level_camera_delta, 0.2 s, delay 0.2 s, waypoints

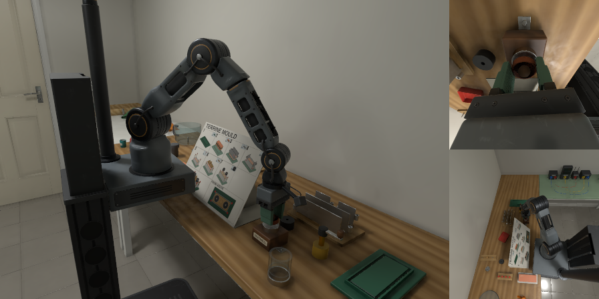R 150 455 748, 1 100 -1, -71 0 -70, 41. Base. Camera 1364, 1 31 95, 100 -2 0

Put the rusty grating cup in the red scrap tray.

R541451527501502501490 B500500500
